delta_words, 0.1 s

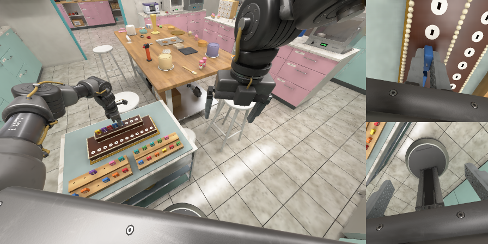R 129 253 236, 0 100 0, 99 0 -13, 110. L -418 628 518, 0 100 0, 50 0 -86, 11. Camera 751, 0 77 64, 100 0 0

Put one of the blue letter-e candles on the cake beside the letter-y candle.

R left 1 tipaway 0 L down 1 tipaway 0 open 18
